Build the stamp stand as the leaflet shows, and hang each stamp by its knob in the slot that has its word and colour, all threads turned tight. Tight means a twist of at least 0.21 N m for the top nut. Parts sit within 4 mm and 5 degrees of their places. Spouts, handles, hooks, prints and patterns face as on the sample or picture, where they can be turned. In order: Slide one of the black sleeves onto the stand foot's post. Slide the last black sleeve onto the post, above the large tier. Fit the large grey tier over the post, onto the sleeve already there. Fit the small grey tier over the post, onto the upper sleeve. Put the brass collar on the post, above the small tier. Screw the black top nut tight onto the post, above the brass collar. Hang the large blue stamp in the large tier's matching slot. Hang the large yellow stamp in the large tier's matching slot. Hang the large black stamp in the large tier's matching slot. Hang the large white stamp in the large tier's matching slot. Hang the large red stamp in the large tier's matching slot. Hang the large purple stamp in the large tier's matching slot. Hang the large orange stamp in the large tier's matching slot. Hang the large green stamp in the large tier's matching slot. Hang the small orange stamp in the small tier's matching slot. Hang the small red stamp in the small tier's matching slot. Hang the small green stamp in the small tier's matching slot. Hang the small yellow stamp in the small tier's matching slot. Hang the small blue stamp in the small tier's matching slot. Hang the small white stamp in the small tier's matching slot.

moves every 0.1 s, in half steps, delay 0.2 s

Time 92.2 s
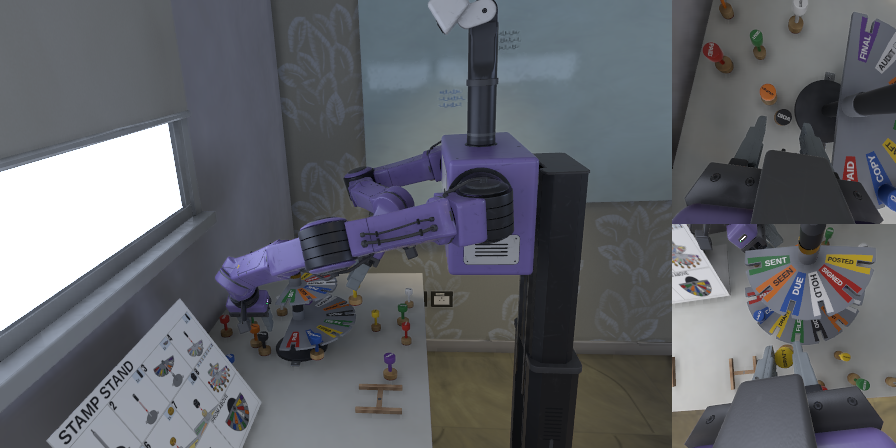C518 R502636528452588503506500600026e514593609 L441661542507587549599500486049e492579462

R464596468497488500500e522554491
R465566486497490500500e514530501
R477534497e508514506
hold
hold
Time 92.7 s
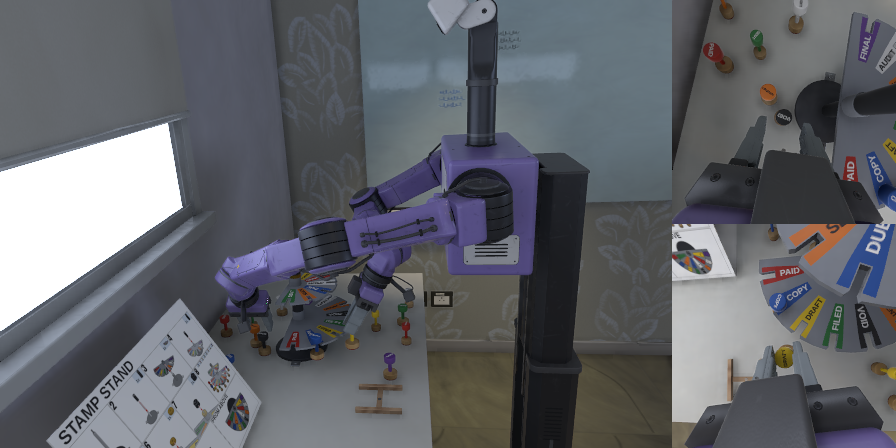C518 R497654520452587499499501600026e517603604 L440661542507587549599500486049e492579462

hold
R500500500
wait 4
R485504514 L502520511497500500500
R468508529 L503538522
R454514541 L506554532
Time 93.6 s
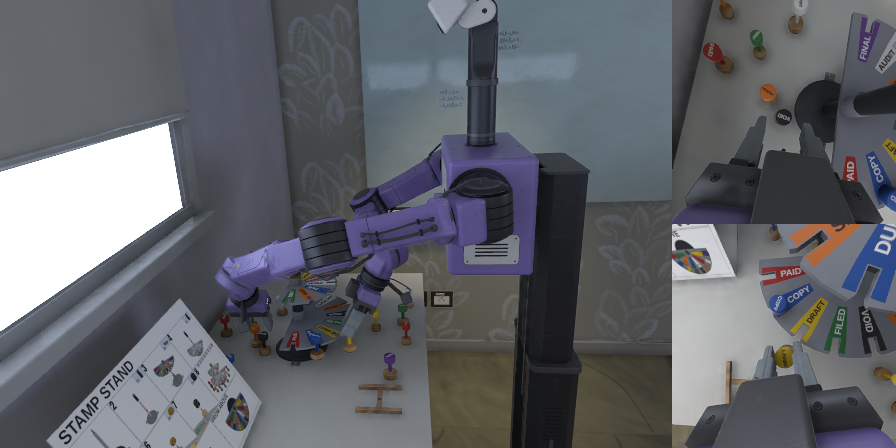C518 R496656520451587498498501600026e518604605 L440662543507587548599500486049e492579463

R455516543e507498538 L504552531
R469516531 L504538521
R485512516 L501518508500500500460
R495508504502500501500 L500502500500500500460
L501500498500500500460
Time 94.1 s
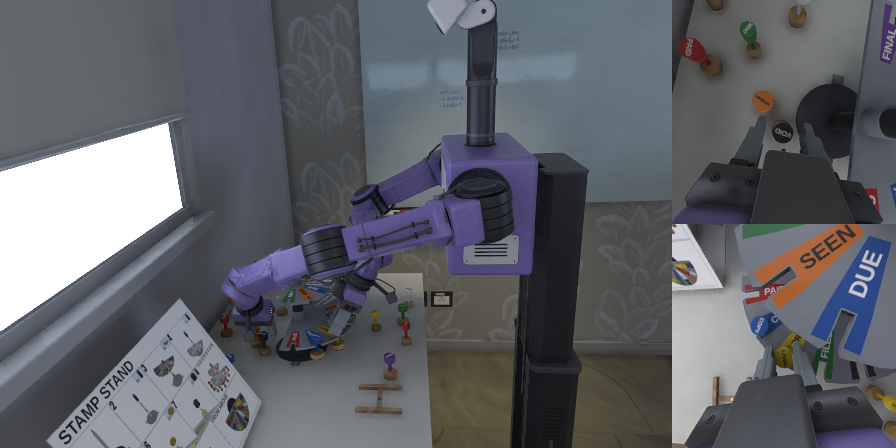C518 R488658528452587498498501600026e519603612 L441671548507588547599500486049e492584470

hold
R500500500500500500523
hold
hold
hold
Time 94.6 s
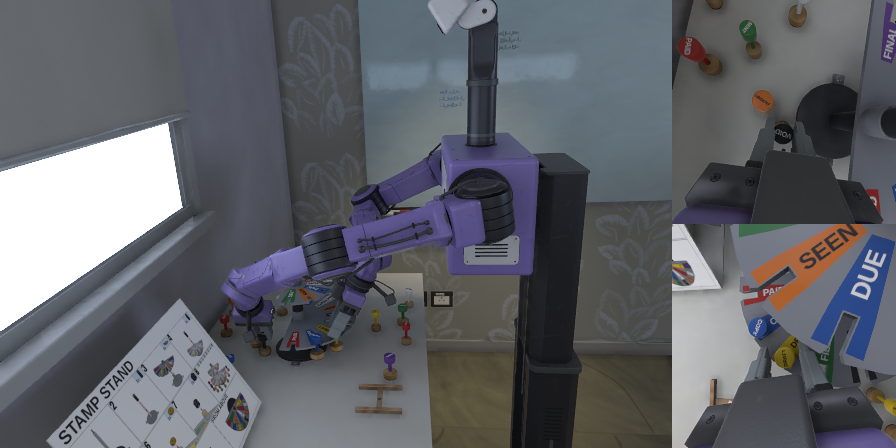C518 R487659528451587499498500600049e519603612 L441671548507588547599500486026e492585470

L500496500
L500482500e500494490
R502498501 L500460500
R509486502 L499422494
R516474505 L499386484
R521466519499496502500 L501362466500498500500
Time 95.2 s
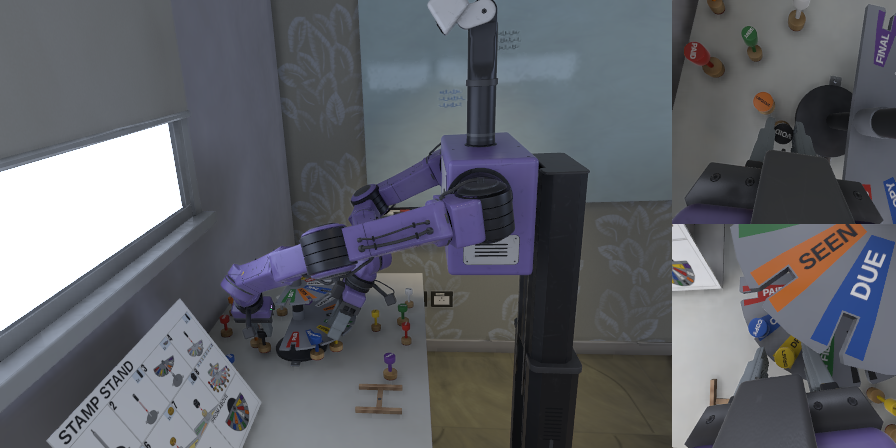C518 R488659528451587499498501600049e519603612 L441667548507588547599500486026e492584469

R523468543500488503500e512488554 L506354449e512416424
R519480585500478507500e533484605 L514358432500494500500e523420410
R515490619500470510500e560476646 L522364424501490498500
R510500646498464513500e591460672 L540374425500482497500
R507504653498462513500e618448672 L558384436500472497500
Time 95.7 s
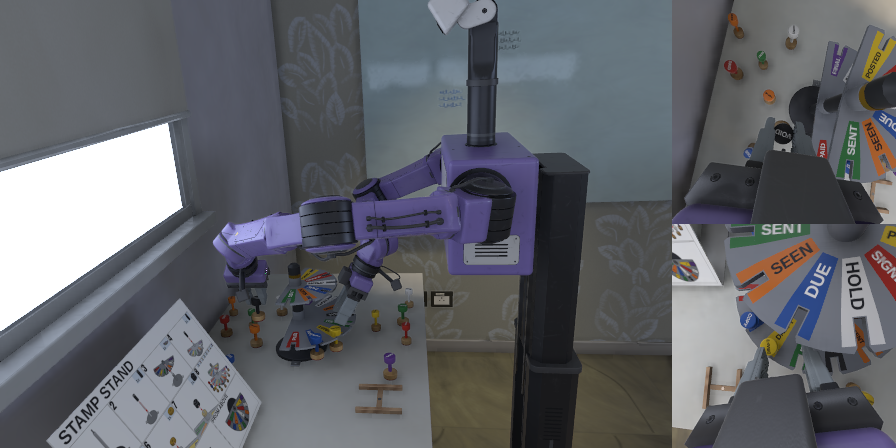C518 R492653540449586493487501599049e523600628 L443635536504588548599501490026e495563451

R500506656498460513500e642436660 L586404462498460499500
R493504655497460510500e659428638 L608422494500448500500
R486498655497460508500e662422608 L627448528500442500500
R475488652499462504500e651426579 L633470553501440498500
R458472644502466501500 L635492570500444497500
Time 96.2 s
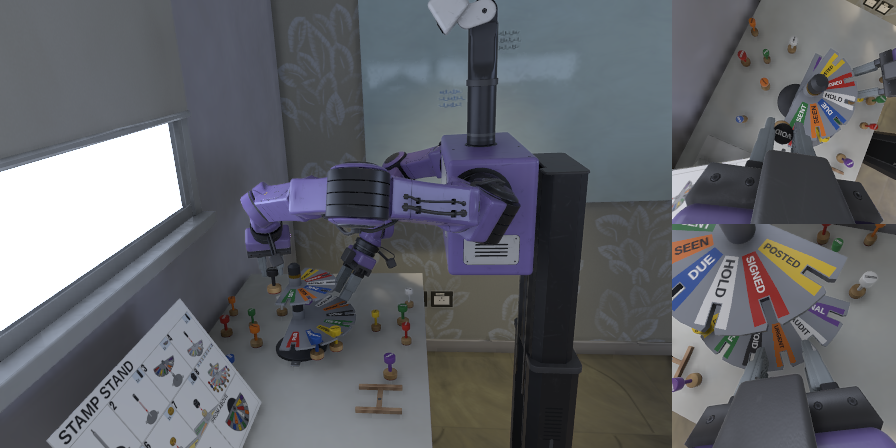C518 R492654570446581477461501592049e546589656 L458616529491588547599501516026e506549435

R438452631502470497500 L632510575500448497500e523384598
R414432600505482494500 L629528575501454498500e519388630
R398422571507496490500 L625546570501458498500e515410652
R399434534507516490500 L620568566501468498500e502448657
R410462510504534495500 L612588557501476498500e481492654
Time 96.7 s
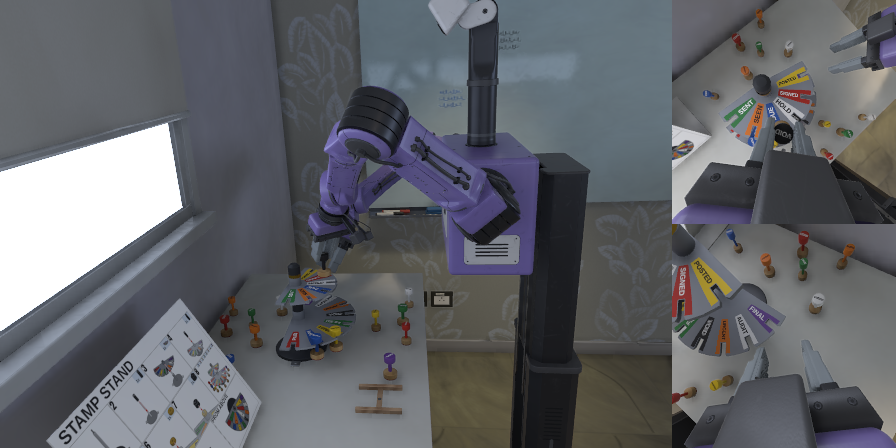C518 R480645598453582467442500582049e569576667 L487616544473588540584501554026e513526449

R424514495499554504500 L597610548501480498500e457540646
R434560490495566516500 L578624536503476500500e443574638
R439602491494562521500 L547634523503460500500
R442614494493546522500 L522630511503444500500
R451600498495526516500e455564466 L499602502502440501500
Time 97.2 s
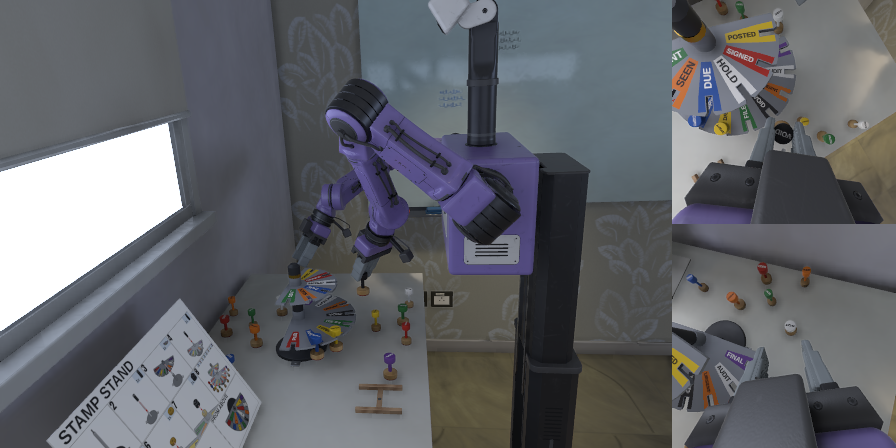C518 R462645601444581484471499596049e554574663 L509638555466588534572501569026e508524482

R466572499498512509500 L490566497502450501500e482570554
R483538500499504504500 L489532494502468501500e485540516
hold
hold
hold
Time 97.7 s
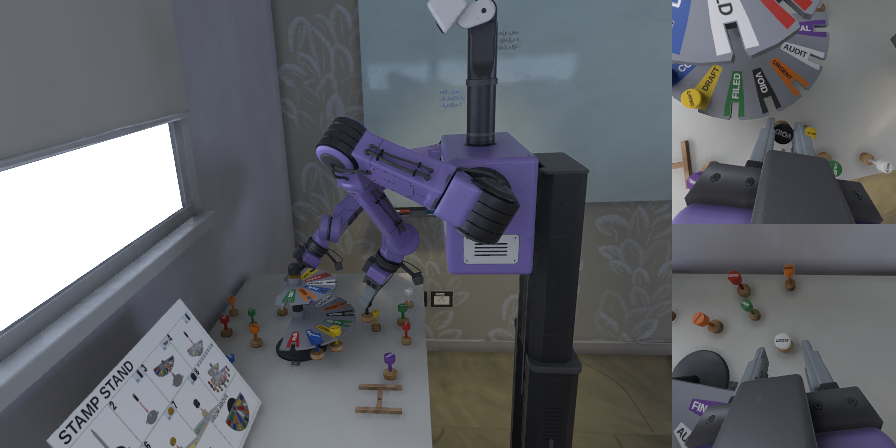C518 R453661601435576492487500599049e545585657 L509656555456587521544501590026e502542501

hold
hold
hold
hold
hold
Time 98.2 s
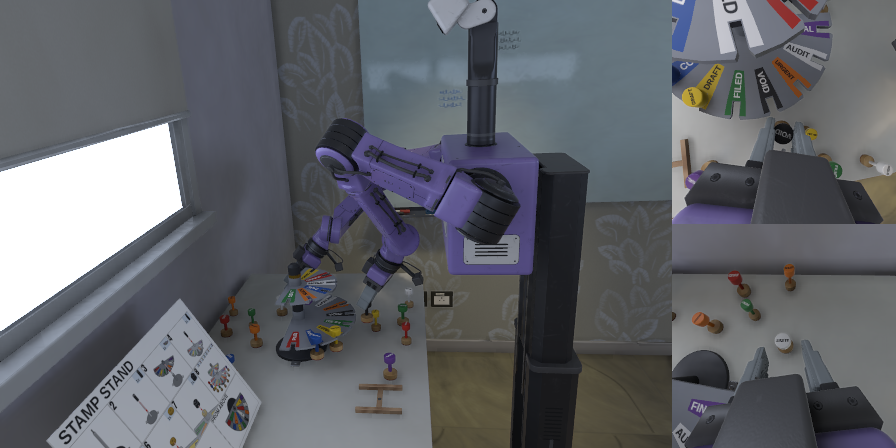C518 R453661600435576492487500599049e545586657 L509656555456587521543500590026e502543500

R494508498 L478502499
R485518496 L457506497
R470534493 L439512494
R462544491 L438516493
R463542492 L456516495
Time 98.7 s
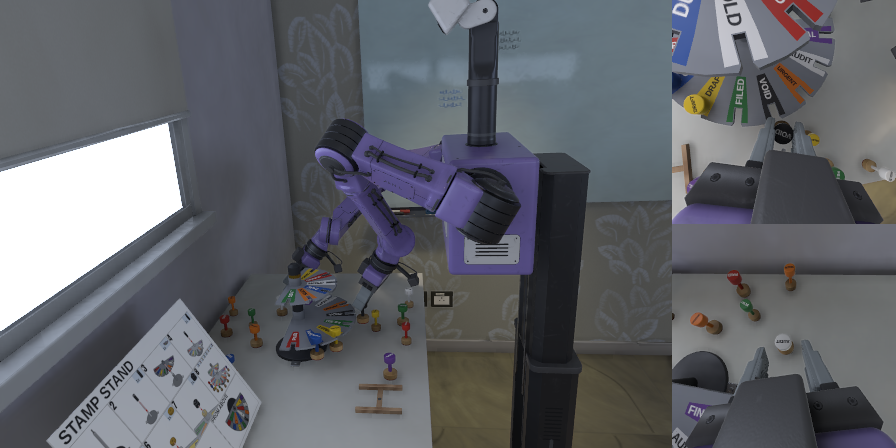C518 R452663600435576492487500599049e544586656 L504656555456587521543501590026e501543499

R474532495 L476512499
R487516498 L494506501
R497506500499502502460 L500502500500500500523
R500500500499500502460
R500500500500500500463
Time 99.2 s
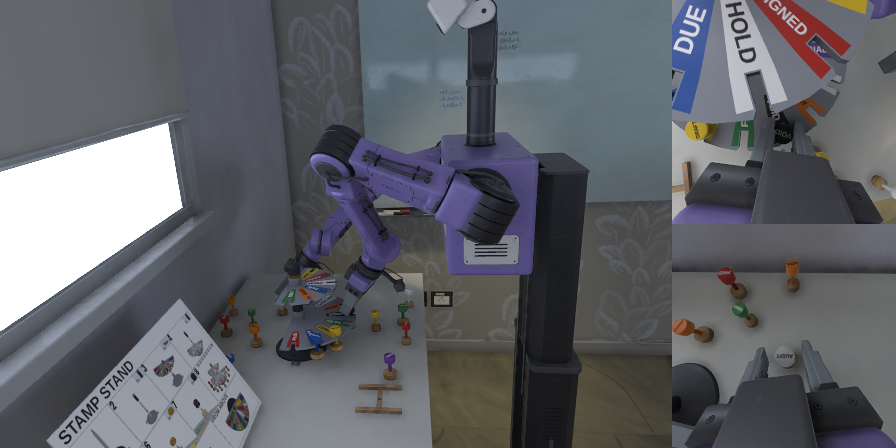C518 R445670599435576492487500599049e539590651 L497659554456587521543500590027e499545496

hold
R498498499 L501498498
R500482500 L510484497
R501458498 L517462490500496500500
R504418498 L521422473499476502500
